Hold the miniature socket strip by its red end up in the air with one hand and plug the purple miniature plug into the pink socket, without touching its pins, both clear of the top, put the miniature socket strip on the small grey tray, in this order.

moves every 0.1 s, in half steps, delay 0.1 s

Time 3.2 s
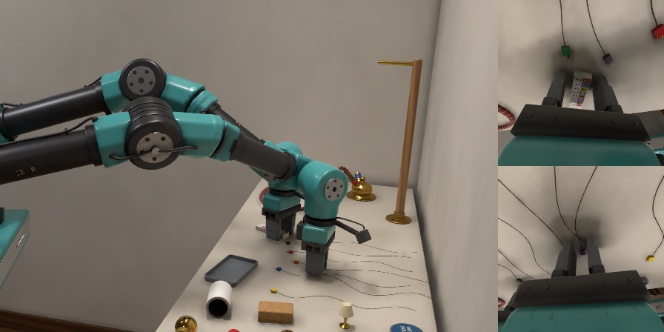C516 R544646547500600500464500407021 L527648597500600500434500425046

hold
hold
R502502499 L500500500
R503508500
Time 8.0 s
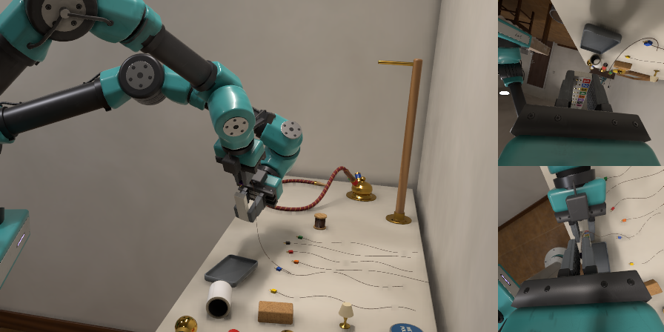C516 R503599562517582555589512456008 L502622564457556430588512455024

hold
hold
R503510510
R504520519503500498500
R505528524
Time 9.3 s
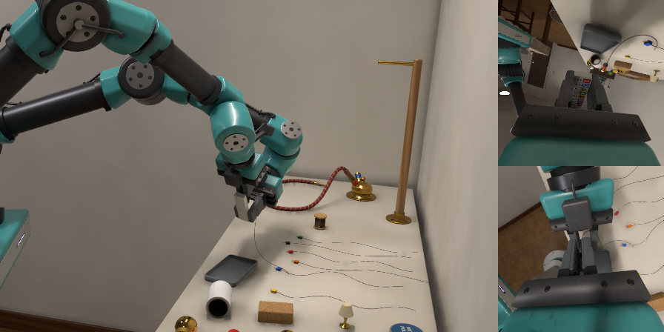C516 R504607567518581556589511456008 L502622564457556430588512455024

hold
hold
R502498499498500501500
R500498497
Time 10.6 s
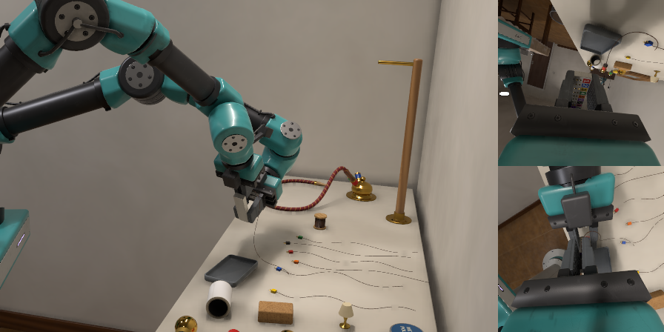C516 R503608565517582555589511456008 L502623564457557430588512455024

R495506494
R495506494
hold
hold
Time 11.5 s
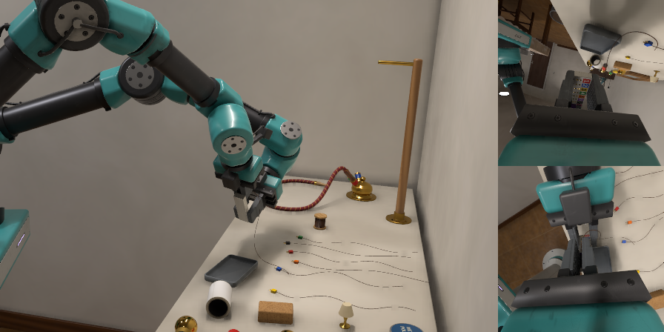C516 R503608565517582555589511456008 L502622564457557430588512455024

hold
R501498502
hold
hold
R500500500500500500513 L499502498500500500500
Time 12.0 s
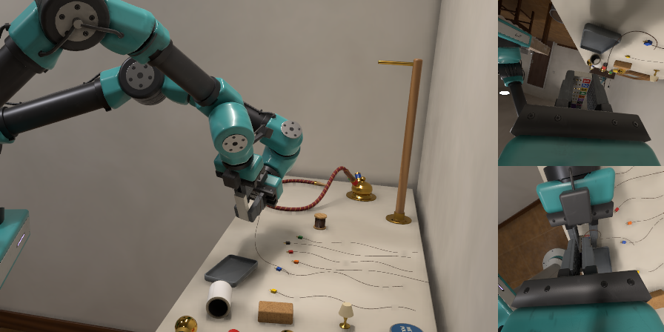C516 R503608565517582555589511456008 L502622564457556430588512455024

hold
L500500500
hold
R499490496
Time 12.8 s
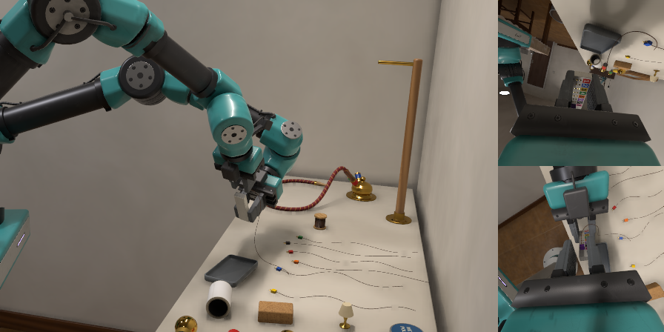C516 R501597559517582555589511456021 L502623564457556430588512455024

R492434434 L497502490510500493500
R496442419 L496504481516500488500
R500454411 L497506475526500484500
R503464409 L495510469530502481500
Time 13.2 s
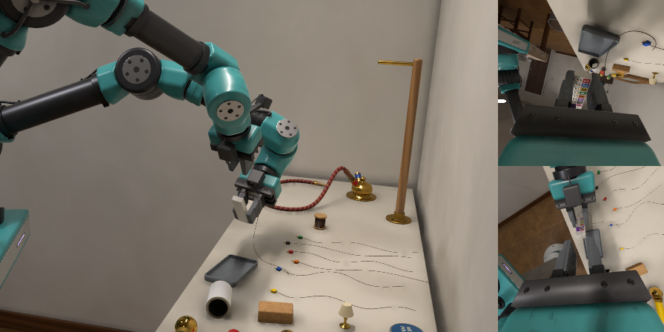C516 R501586541517582555589511456021 L501624560463570439589510456024

R504468406 L494510465532502479500
R505474410 L493516463532500479500
R503478419 L493520463532500479500
R502484434 L495526466533500481500
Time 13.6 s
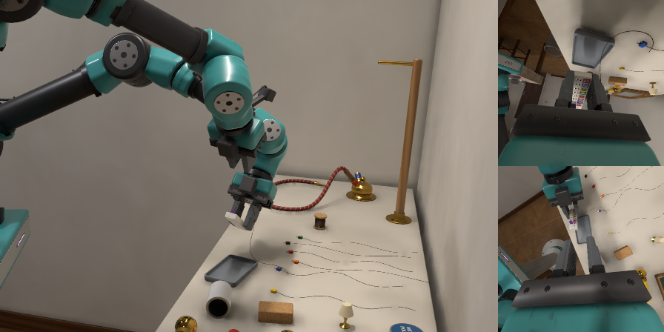C516 R501581524517582555589511456021 L500627553473585455590507457024

R503488453 L496532471532500482500
R503494473 L496536478530500481500
L498540484530502481500
R500498497 L500540490532502479500
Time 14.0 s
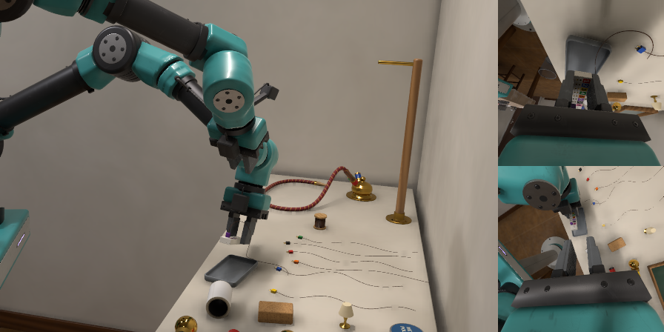C516 R502579517517582555589511456021 L499634548485596477591504458024

L500540497532500479500
L501532502527500483500
L501524502519500489500
L501514502511500492500
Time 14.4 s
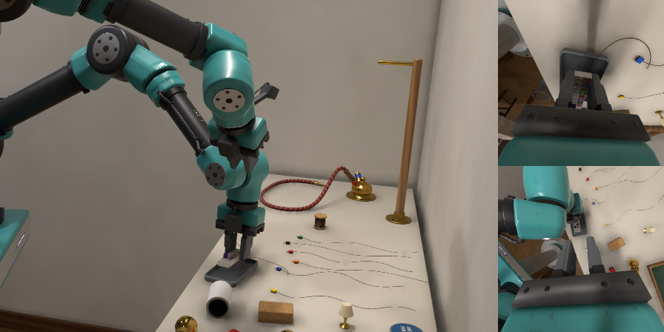C516 R502579517517582555589511456021 L499642547497600496591501458024

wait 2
L500500500
hold
L500502500
L500506500
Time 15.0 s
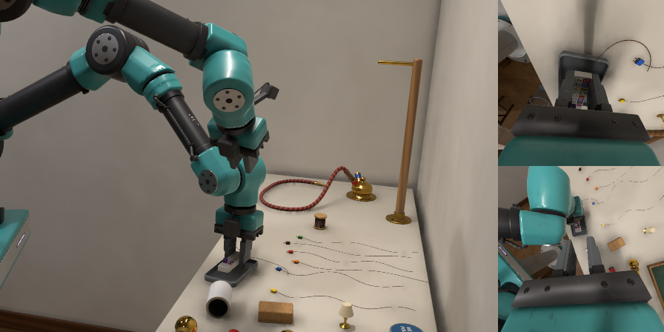C516 R502579517517582555589511456021 L500642548499600498591500458024

L500510500
L500512500
L500512500
L500510500
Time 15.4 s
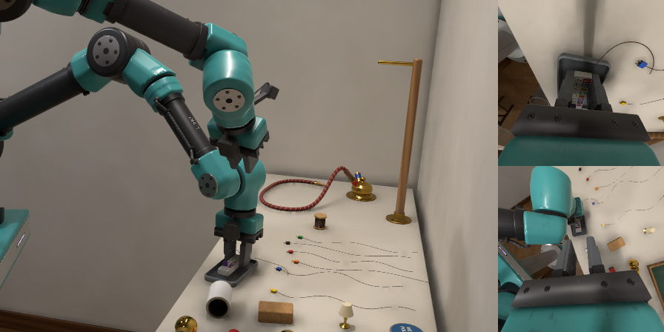C516 R502579517517582555589511456021 L500645548499600498591500458024

L500510500
L500512500
L500512500
L500512500
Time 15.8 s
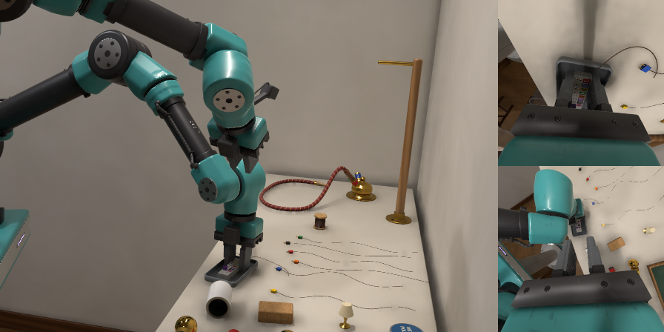C516 R502579517517582555589511456021 L500647548499600498591500458024

L500500500
hold
hold
hold
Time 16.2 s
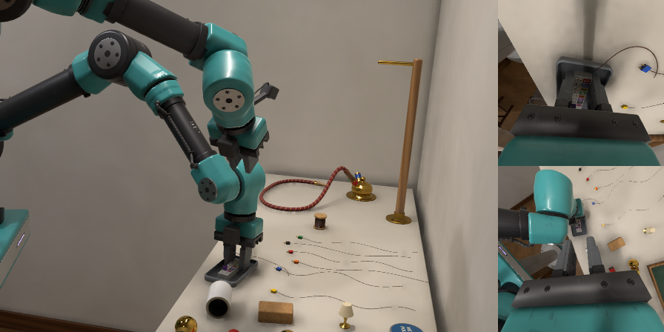C516 R502579517517582555589511456021 L500647548499600498591500458024

hold
hold
L500500500500500500511
hold
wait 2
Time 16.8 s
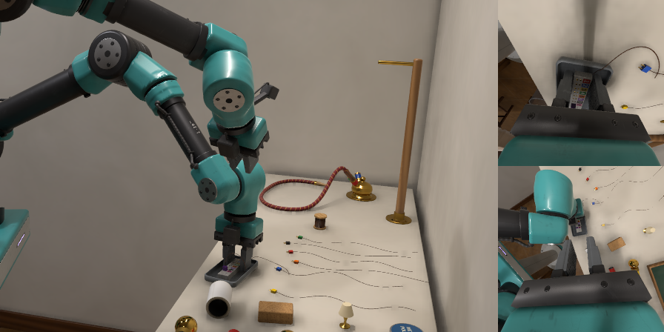C516 R502579517517582555589511456021 L500647548499600498591500458035

hold
L500490500
L500476500
L500456500
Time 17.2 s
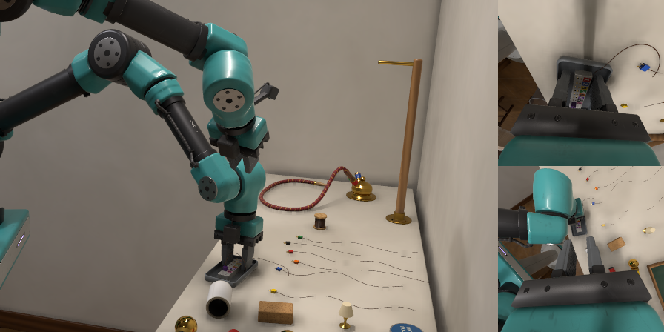C516 R502579517517582555589511456021 L499643548499600498591500458035

L500438500
L500424500
L500422500
L500430500
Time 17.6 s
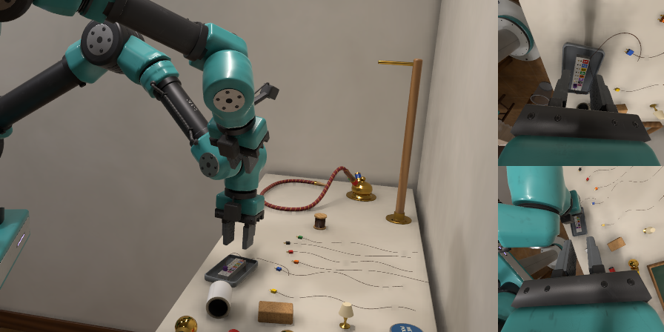C516 R502579517517582555589511456021 L499629548499600498591500458035

L500448500
L500470500
hold
hold
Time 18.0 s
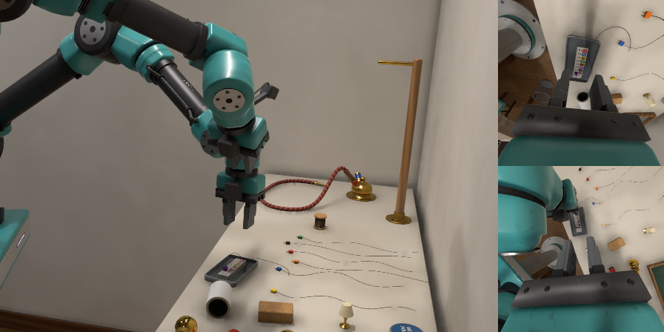C516 R502579517517582555589511456021 L499622548499600498591500458035

hold
hold
hold
hold
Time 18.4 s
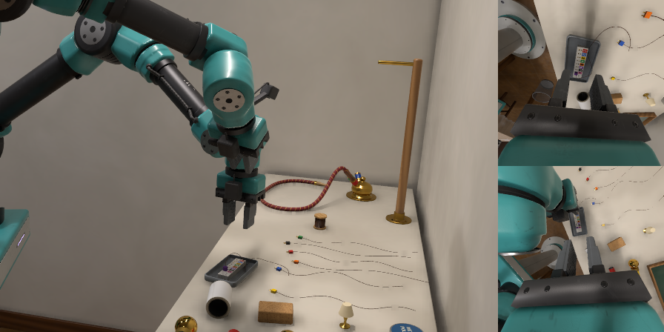C516 R502579517517582555589511456021 L499622548499600498591500458035

hold
hold
hold
hold
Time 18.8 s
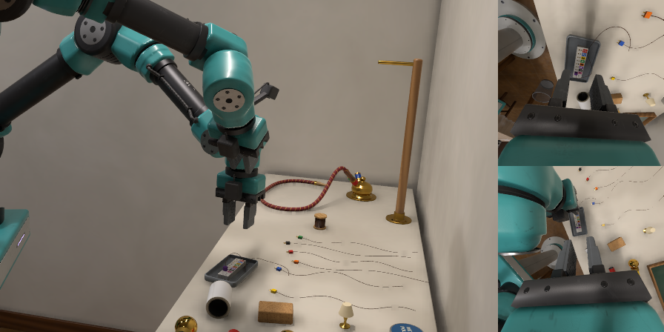C516 R502579517517582555589511456021 L499622548499600498591500458035

done
